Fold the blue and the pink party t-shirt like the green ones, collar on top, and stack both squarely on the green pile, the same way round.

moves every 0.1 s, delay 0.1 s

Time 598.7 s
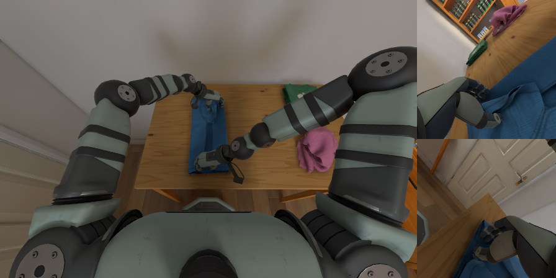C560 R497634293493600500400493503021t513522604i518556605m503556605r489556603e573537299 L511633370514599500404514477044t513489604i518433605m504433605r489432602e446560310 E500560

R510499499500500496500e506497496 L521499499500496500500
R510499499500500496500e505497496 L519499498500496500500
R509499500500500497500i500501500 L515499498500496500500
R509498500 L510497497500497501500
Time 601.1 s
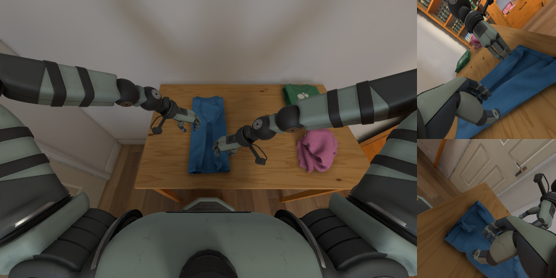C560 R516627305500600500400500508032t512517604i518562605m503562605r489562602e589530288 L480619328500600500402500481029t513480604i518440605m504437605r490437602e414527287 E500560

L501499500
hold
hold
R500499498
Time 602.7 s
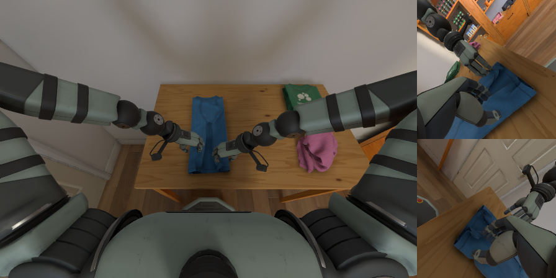C560 R516628299500600500400500503032t512517604i518562605m503562605r489562602e588530288 L484624305500600500400500492032t513483604i517439605m504439605r490438602e414525286 E500560

R499505492500498500500 L503510479500504500500
R499505493 L502511483500503500500
R499505494500499500500 L502510486500502500500
R499505495 L501510489500502500500
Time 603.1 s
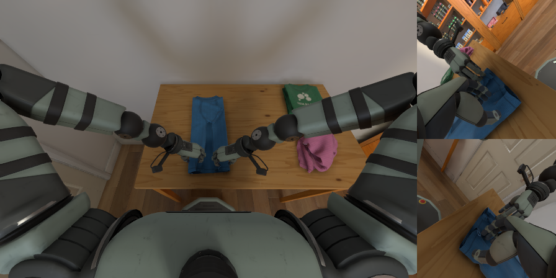C560 R515630296500600500400500500032t512517604i518562605m503562605r489562602e588531289 L485629297500600500400500497032t513483604i517439605m504439605r490438602e415527288 E500560

R499505495500499500500 L501508492
L500505495500501500500
hold
L500500499
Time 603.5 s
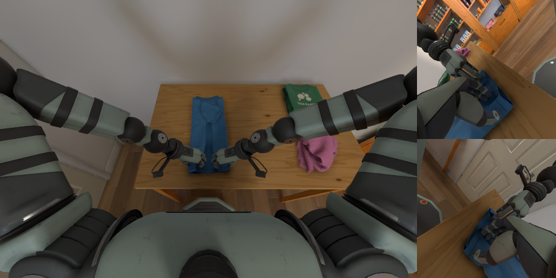C560 R515632295500600500400500499032t512517604i518562605m503562605r489562602e587532291 L485632294500600500400500499032t513483604i517439605m504439605r490438602e416529290 E500560

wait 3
R501500500
L501500500
hold
hold
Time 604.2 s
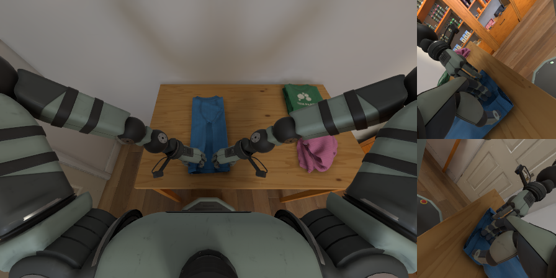C560 R515632295500600500400500499032t512517604i518562605m503562605r489562602e587532291 L485632294500600500400500499032t513483604i517439605m504439605r490438602e416529291 E500560

hold
R500501500 L500501498
R499503500 L500503497
R499504500 L501505497
R499504500 L501505497
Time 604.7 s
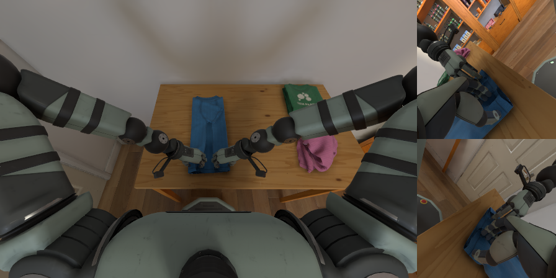C560 R515633296500600500400500499032t512517604i518562605m503562605r489562602e587533291 L486633294500600500400500499032t513483604i517439605m504439605r490438602e417530291 E500560

R499505500 L501505497
R499505499 L501505496
R500505499 L501505496
R500504500 L500505497
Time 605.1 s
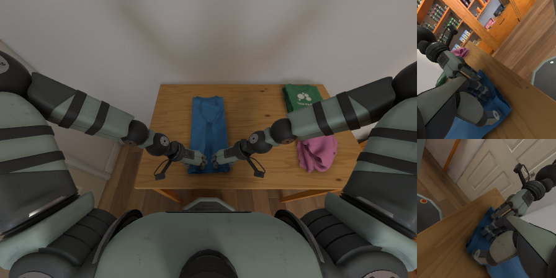C560 R515635296500600500400500499032t512517604i518562605m503562605r489562602e586535293 L486635293500600500400500499032t513483604i517439605m504439605r490438602e417532293 E500560

R500504500 L500504497
R500505500 L500505497
Li501498501
Rm500501501 Lm500499501
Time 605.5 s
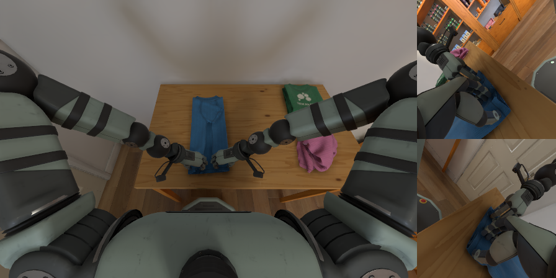C560 R514636296499600500400499499031t512517604i518560605m503561605r489562602e586536294 L487636293501600501400501499030t513483604i517441605m504440604r490438602e418533295 E500560

hold
Ri499502501 Li501496501m500498502
Rt500502500i499500501m500500501r500498500 Lt500498500i501499501m500500501r500502500
Rt500505500i500497501m500496501r500494500 Lt500495500i500503501m500503501r500505500
Ri500496500 Li500504500m500504500r500505500
Rt500505500i500495500m500495500r500494500 Lt500495500i500505500m500504500r500505500
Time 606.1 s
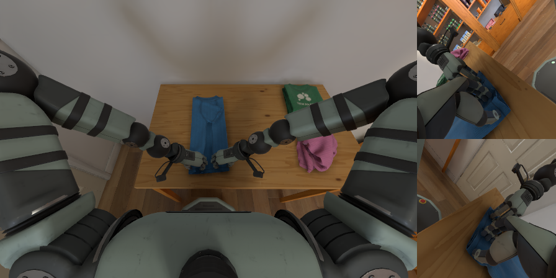C560 R514636296499600500400499499028t512519604i518559605m503559605r489560602e586536294 L487636293501600501400501499028t513481604i517442605m503441605r490440602e417534295 E500560

Rt500504500i500495500m500494500r500494500 Lt500496500i500506500m500505500r500505500
Rt500504500i500495500r500494500 Lt500496500r500505500
Rt500504500i500496500m500494500r500494500 Lt500496500i501500500m500504500r500505500
Rt500504500i500499500m500494500r500494500 Lt500495500m500505500r500505500
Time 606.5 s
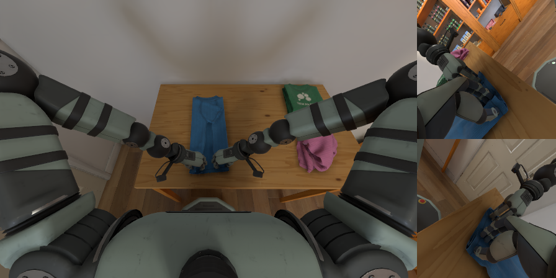C560 R514636296498600500400498499019t512523605i518556606m503554606r489552602e586536294 L487636293502600500400502499019t513477605i517444606m503446605r490447602e417534295 E500560

Rt500505500m500494500r500494500 Lt500495500m500505500r500505500
Rt500505500m500494500r500494500 Lt500494500m500505500r500505500
Rt500505500m500493499r500494500 Lt500494500m500505500r500505500
Rt500506500m500493499r500494499 Lt500493500m500501500r500506500
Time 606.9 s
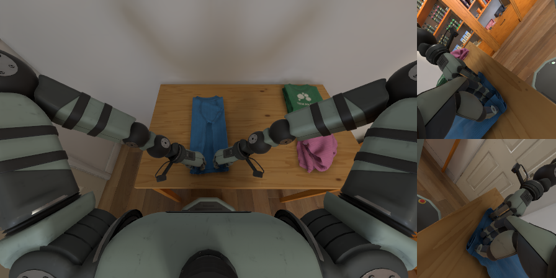C560 R514636296498600500400498499012t513528605i518556606m503548606r489545603e586536294 L487636293501600500400501499015t513473605i518444605m503449606r490452602e417533295 E500560

Rt500506500m500493499r501494499 Lt500493499r500506500
Rt500507499m500494499 Lt500492499r500506499
Rt500508499m500495499 Lt501492499r500505499
Rt500508499
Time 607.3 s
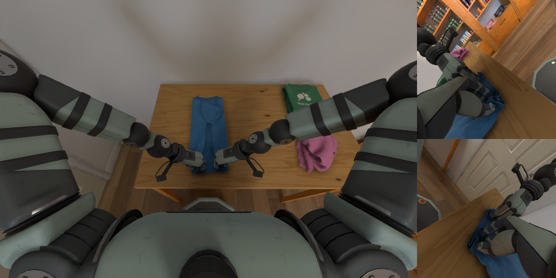C560 R514636296499600500400499499005t512532605i518556606m503542606r490539602e586536294 L487636293501600501400501499009t512468605i518444605m503449606r489458603e417533295 E500560

Rm500498499 Lt501493499
Rt501509497i499494499m501495498r500503500 Lt501492497i500504499m500503499r500493500
Rt501515494i499490498m501493497 Lt502486494i500508498m500505498
Rt501519491i499488496m501492496 Lt503481491i500511497m500506497
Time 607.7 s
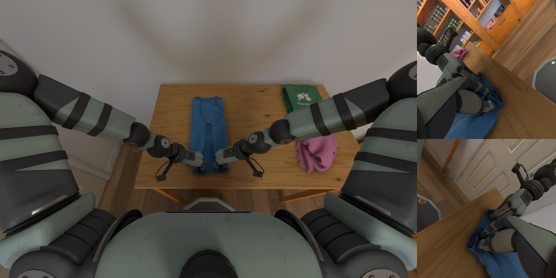C560 R514636296499600500400499499001t513535606i518556606m503542606r490538602e586536294 L487636293501600501400501499005t512464605i518444605m503449606r489459603e418533295 E500560

Ri500490497m501492496
Rt499512494 Lt502485493
hold
hold
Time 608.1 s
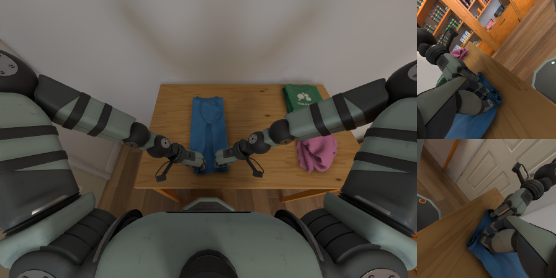C560 R514636296499600500400499499000t515544602i518551605m504539605r490541602e586536294 L487636292501600500400501499001t513461604i518446605m503449605r489453602e418533295 E500560

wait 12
R501498501 L498499501
R501492504 L498492504
R501486506 L499486507
R500482507 L500482507i499508498
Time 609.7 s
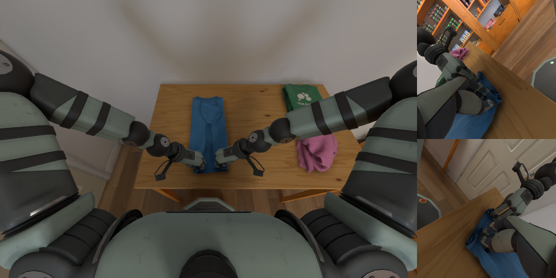C560 R514635297500600500400500499000t514545601i518551605m504536604r490541602e586534293 L486635293500600500400500499000t513460603i518447605m503450605r489453603e418532293 E500560

R500482506 L500482506
R500485505 L500485505
R500492503 L500491503
L500497501m501506498
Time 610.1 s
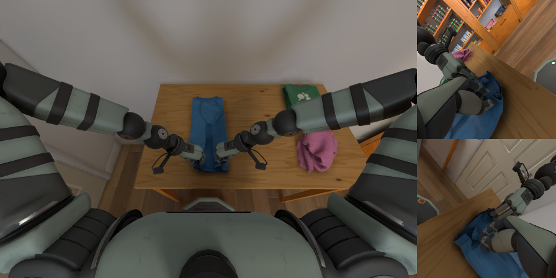C560 R514628300500600500400500499000t514545601i518552605m504535603r490541602e587529289 L486628296500600500400500499000t513460603i518447605m503450605r489453603e417526289 E500560

hold
R500500499m499502500r500501500
hold
Rt500508496m500502500r500501500
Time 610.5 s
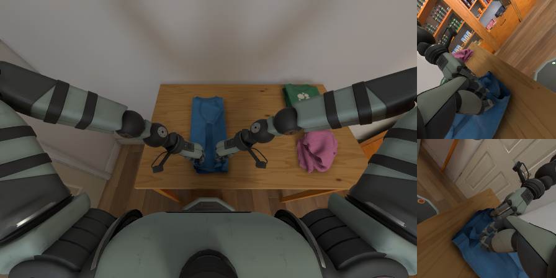C560 R514627301500600500400500499000t514545601i518552605m504535603r490541602e587529288 L486627296500600500400500499000t513460603i518447605m504450605r489453603e417526288 E500560

R499500496t500498500i499497499m500508502r499507501
R498500494t499480503i500507500m499517503r499513501
R497501494t499470503i500514501m499528504r500522501
R497501494m500520502r501516500
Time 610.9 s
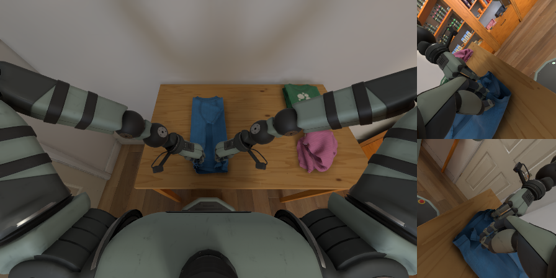C560 R514627299500600500400500499000t514542602i518553605m504542604r489547602e586529288 L486627296500600500400500499000t513460603i518447605m504450605r489453603e417526288 E500560

R497502494t499481500m500514499r501509499
R498502495t499491500m500506499r500505499
R498502495t500496500i500500499
R498502495
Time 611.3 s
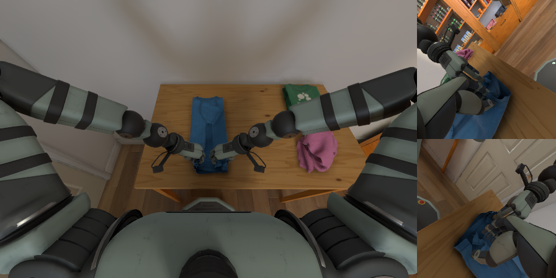C560 R513628298500600500400500499038t513514604i518566606m503564605r490563602e585529289 L486627296500600500400500499000t513460603i518447605m504450605r489453603e417526288 E500560

R498503496
R499503497
R499503498
R500503498
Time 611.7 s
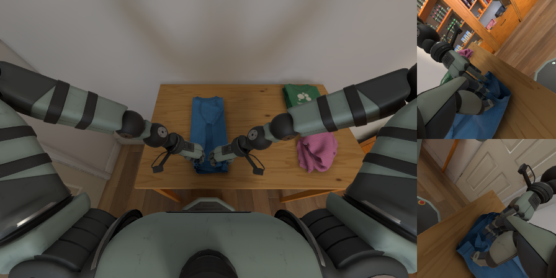C560 R512629296500600500400500499040t513513604i518565605m503565605r490566602e585530290 L486627296500600500400500499000t513460603i518447605m504450605r489453603e417526288 E500560

R500504499
R500504499
R500505499
R500506499
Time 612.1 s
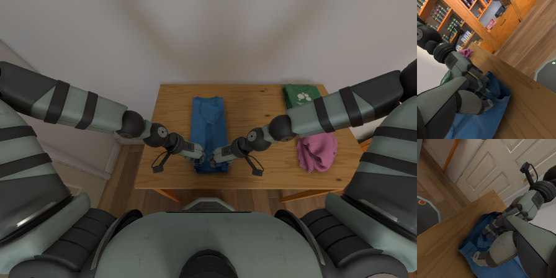C560 R512631296500600500400500499040t513513604i518565605m503565605r490566602e584531291 L486627296500600500400500499000t513460603i518447605m504450605r489453603e417526288 E500560

R500507499
R500508499
R500508500
R500508499
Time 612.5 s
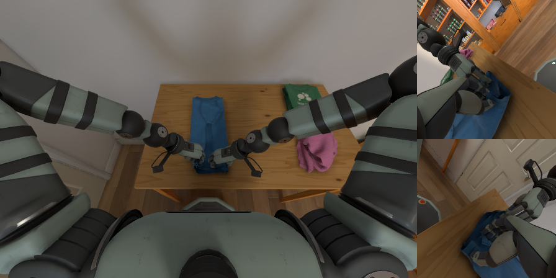C560 R512634296500600500400500499040t513513604i518565605m503565605r490566602e584534293 L486627296500600500400500499000t513460603i518447605m504450605r489453603e417526288 E500560

R500505499
hold
hold
R500501499
Rt500502500i500499500m500498500r500498500
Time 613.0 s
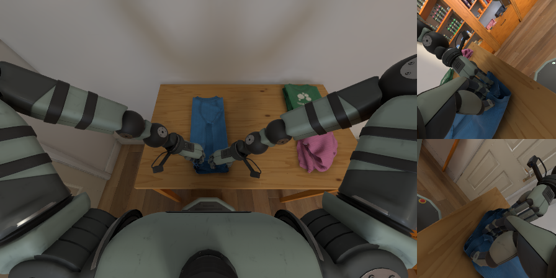C560 R512637296500600500400500499040t513513604i518565605m503565605r490566602e583535295 L486627296500600500400500499000t513460603i518447605m504450605r489453603e417526288 E500560

R500501499t500506500i500498500r500495500
Rt501513498i499494499m500497499r500494500
Rt501520496i499489499m500494499
Rt501518496i500489499m500494499r500496500
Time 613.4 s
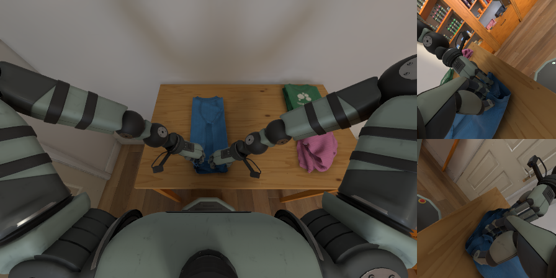C560 R512637296500600500400500499033t513518604i518563605m503564605r490562602e583536295 L486627296500600500400500499000t513460603i518447605m504450605r489453603e417526288 E500560

Ri500492499m500494499r500496500
Rt500504499i500495499m500495499r500495500
Rt500499501i500497500m500497500r500495500
Rr500496500
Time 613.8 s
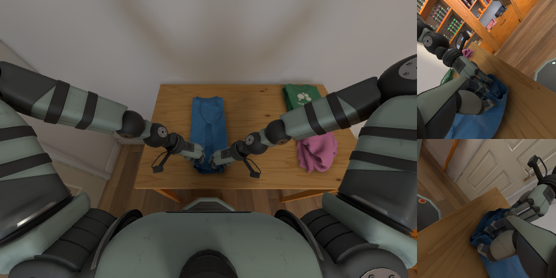C560 R512637296500600500400500499011t513533601i517555604m503557604r490557602e583536295 L486627296500600500400500499000t513460603i518447605m504450605r489453603e417526288 E500560

Rt500499501m500499501r500496500
Rt500501500i500497499m500498500
Rt500506499i500494499m500496500r500497500
Rt501508497i500493498
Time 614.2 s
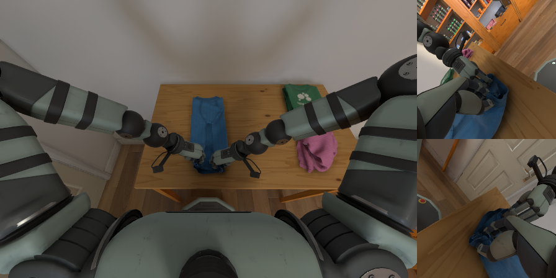C560 R512637296500600500400500499012t513530602i517554605m503555604r489553602e583536295 L486627296500600500400500499000t513460603i518447605m504450605r489453603e417526288 E500560

Rt501511496i500491498m500495499r500498500
Rt501512495i500491497r500498500
Rm501496499r500498500
Rt501512496r500498500
Ri499491498m500496499
Rr500498500
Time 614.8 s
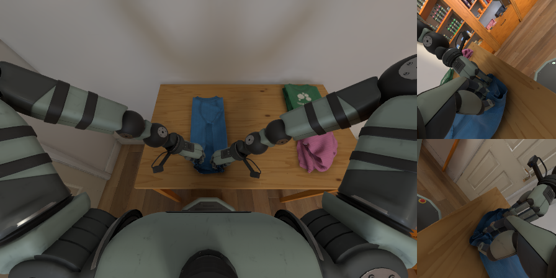C560 R512637296500600500400500499006t513533602i518552605m503552605r489550603e583536295 L486627296500600500400500499000t513460603i518447605m504450605r489453603e417526288 E500560

Rt501513495i499490497m500495498r500498499
Rr500497499
Ri500490497
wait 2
R500500499t501514495m500495499
R500495501i499490496
R500489504i499489496r500498500
R500485506t501515494m500494498r500497500
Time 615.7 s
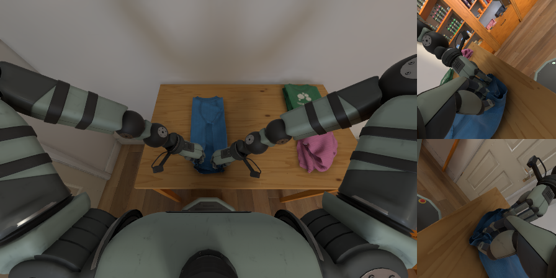C560 R512636296500600500400500499005t513533603i518551605m503551605r489548602e583535294 L486627296500600500400500499000t513460603i518447605m504450605r489453603e417526288 E500560

R500483506i499489496
R500483505
R500486505e504494493
R500492503
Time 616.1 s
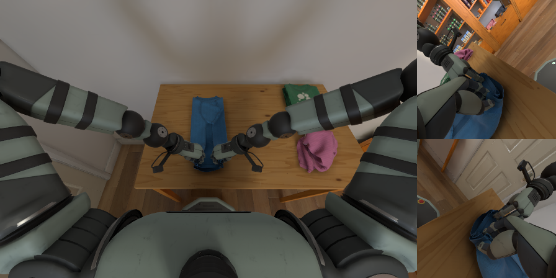C560 R512629299500600500400500499005t513533603i518551605m503550605r489546603e584530291 L486627296500600500400500499000t513460603i518447605m504450605r489453603e417526288 E500560

hold
R500499499
hold
R500498500 L500498500
R500492505500501500500 L500492506500499500500
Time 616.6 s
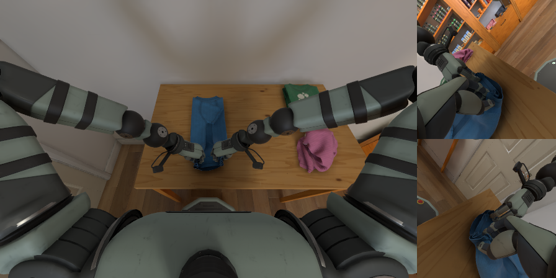C560 R512627300500600500400500499005t513533603i517551605m503550605r489546603e585529289 L486627296500600500400500499000t513460603i518447605m504450605r489453603e417526288 E500560

R500486511500502500500 L500485512500498500500
R500482514501502500500 L500481515500498500500
R500481515501502500500 L499481516500498500500e494495491
R500480516500503500500 L499481517500498500500e495496493
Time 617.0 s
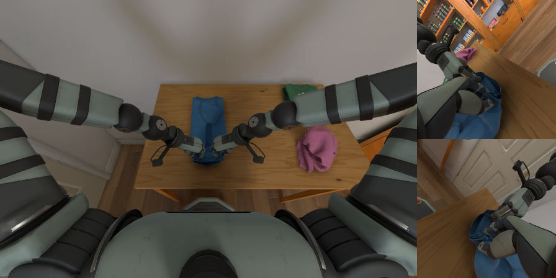C560 R512622304500600500400500501005t513533603i517551605m503550605r489546603e585526287 L486622301500600500400500497000t513460603i518447605m504450605r489453603e416523285 E500560

R500480517500503500500 L500480518500497500500
R500481518500503500500 L500480519500497500500
R500482518500503500500 L500481519501497500500
R500482519500503500500 L499482520501497500500
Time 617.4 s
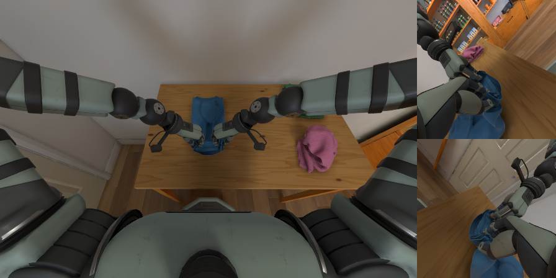C560 R512614312500600500400500505005t513533603i517551605m503550605r489546603e586523284 L486614309500600500400500493000t513460603i518447605m504450605r489453603e415520282 E500560

R500483520500503500500 L499483521500497500500
R499484521500503500500 L499484522500497500500
R499485521501503500500 L500485522500497500500
R500485521501503500500 L500485522500496500500
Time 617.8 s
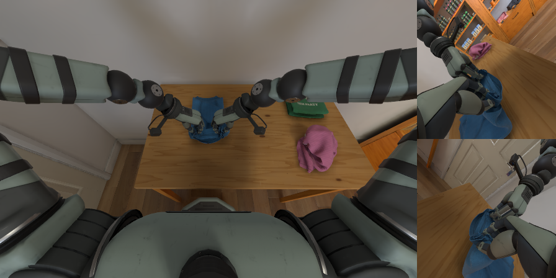C560 R512607321500600500401500510005t513533603i517551605m503550605r489546603e584521283 L486607319500600500401500489000t513460603i518447605m504450605r489453603e416519280 E500560

R500485521500504500500 L499485522500496500500
R500486521500504500500 L499486523500496499500
R500488522500504500500 L500487523500496499500
R499490523500504500500 L500490524500496500500
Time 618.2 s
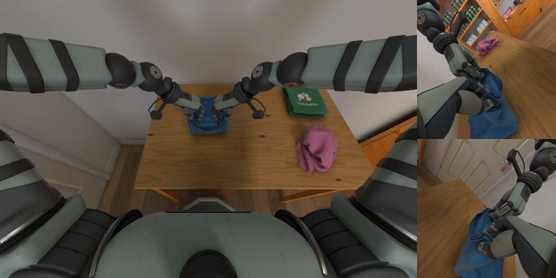C560 R512601331500600500401500515005t513533603i517551605m503550605r489546603e582521284 L486600329500600500401500483000t513460603i518447605m504450605r489453603e417519281 E500560

R500492524500504500500 L499492524501496501500
R500495525501504500500 L499496525501496500500
R500499525501505500500 L499499526500495500500
R500504527500505500500 L499504528500495500500
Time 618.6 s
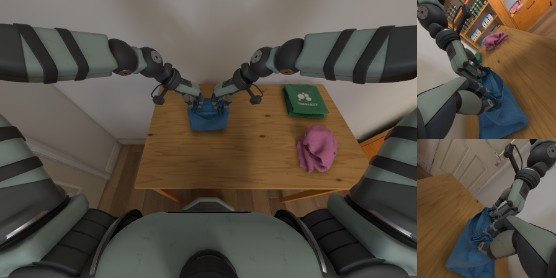C560 R512597341500600500402500521005t513533603i517551605m503550605r489546603e578522287 L486597340500600500403500477000t513460603i518447605m504450605r489453603e420520284 E500560

R500508529500504500500 L500509530500496500500
R500512529500504500500 L500513530500496500500
R500515528500504500500 L499514529501496500500
R500515527501504500500 L499515527501496500500
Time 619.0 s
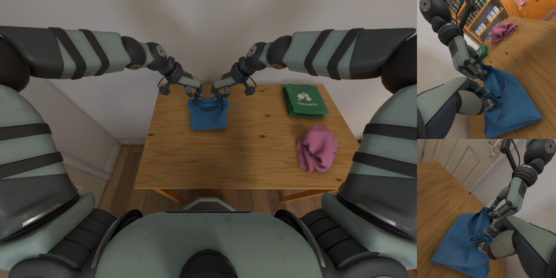C560 R512601354500600500404500527005t512533603i517551605m503550605r489546603e573527293 L486601353500600500404500471000t513460603i518447605m504450605r489453603e425525292 E500560

R500515525501504500500 L499516525500495500500
R500515523501504500500 L500515523500496500500
R501515521500504500500 L500515521501497500500
R501514519500503500500 L500515519501497500500
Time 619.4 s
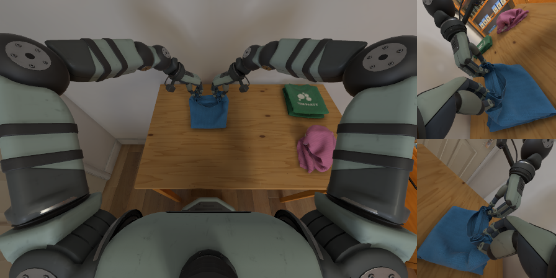C560 R512608365500600500406500533005t512533603i517550605m503550605r489546602e568534299 L486607364500600500406500465000t513460603i518447605m504450605r489453603e430533298 E500560

R500514517501502500500 L499515518
R500515516501502500500 L499515516500498500500
R500516516500502500500 L499515515500498500500
R500515514500502500500 L500515514500498500500
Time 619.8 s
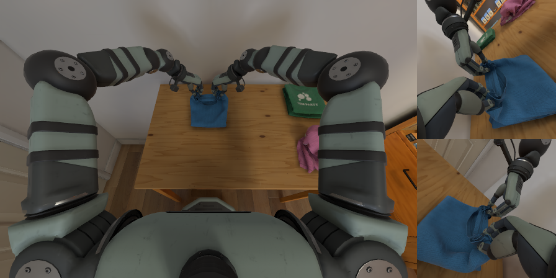C560 R512614373500600500407500536005t512533603i517550605m503550605r489546602e564542304 L486614373500600500407500462000t513460603i518447605m504450605r489453603e434542303 E500560

R500515513501502500500 L500516514501498500500
R500515512501502500500 L500515512501498500500
R501515511500502500500 L499515511500498501500
R501515509500502500500 L499515510500498501500
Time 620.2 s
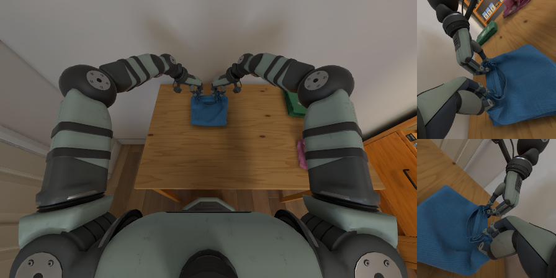C560 R512621380500600500408500539005t512533603i517550605m503550605r489546602e559551307 L486621379500600500409501460000t513460603i518447605m504450605r489453603e438550307 E500560

R501515508 L500515508
R500514507501501500500 L499514507501499500500
R500512506501502500500t503516494 L499512506501498500500
R500507503 L499507502
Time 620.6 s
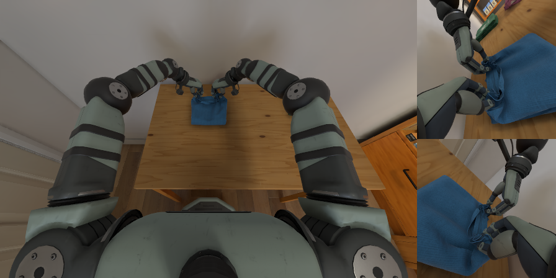C560 R512628384500600500409500541005t512533603i517550605m503550605r489546602e556559309 L486628384500600500409500458000t513460603i518447605m504450605r489453603e442559309 E500560

L500501499
R501498498500500500500t503516493i500489496 L500499498500500500500
hold
R500499498
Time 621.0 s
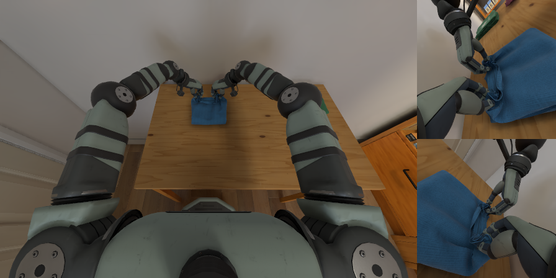C560 R512630385500600501409500542005t512533603i518550605m503550605r489546602e554562310 L486630385500600500410500457000t513460603i518447605m504450605r489453603e443561309 E500560

L500499498
hold
L500498497
R500499497
hold
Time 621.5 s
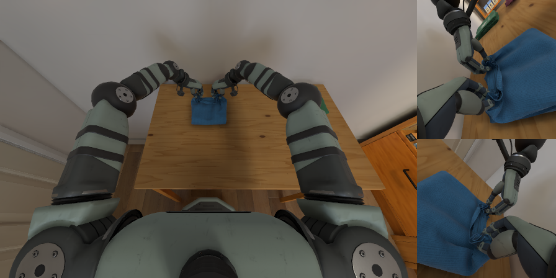C560 R512630385500600500409500542005t512533603i519550605m503550605r489546602e554562310 L486630385500600500410500457000t513460603i518447605m504450605r489453603e443561309 E500560

hold
R501499498
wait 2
R501500498t502514494i498490497m501495498 L499500498t501488495i500506498m500504498r500499500
R502501498t501503498i499499499m501502499r500507500 L498501498t500501499i500500499m500498499r500493500
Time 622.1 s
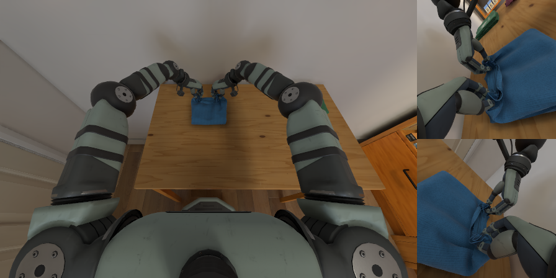C560 R512630385500600500409500542005t512533603i519550605m503550605r489546602e555561310 L486630385500600500410500457000t513460603i518447605m504450605r489453603e443561309 E500560

R503502498t501488501i499509500m500510500r500513500 L497501498t500518501i500493500m500490500r500487500
R503502498t501483501i500513500m500513500r501516500 L497501498t500525501i500490500m500487500r501485500
R502501497t500482501i500513500m500512500 L498502497t500523501i500490501
R502501497t500489500i500507500m500506500r500507500 L498502497t500513500i500495500
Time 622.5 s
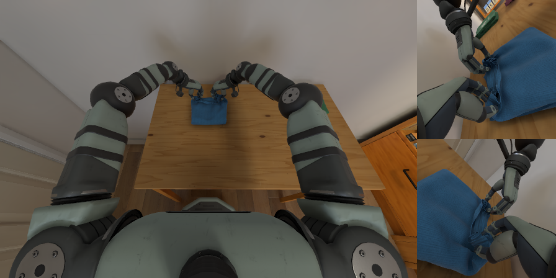C560 R513631385500600500409500542026t513521604i518560605m503560605r489559603e555562310 L485631385500600500410500457025t513477604i518439605m503440605r489440603e442561309 E500560

R502501498t500496500 L497501498t500505500
R503502498 L497501498
R503501498 L498501498
R503499498 L498500498
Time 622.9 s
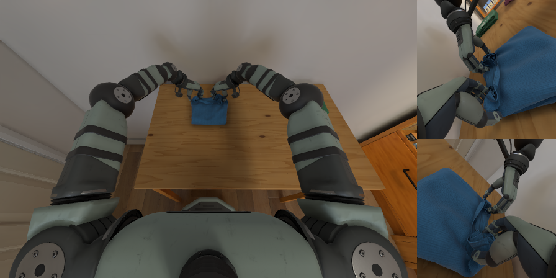C560 R514632385500600500409500542037t513515604i518564605m503564605r489564602e556562310 L484632385500600500410500457037t513486604i518436605m503436605r490436603e441561309 E500560

R502499498 L498499498
R502499498 L497499498
R503499498 L497499498
R503498498 L498498498
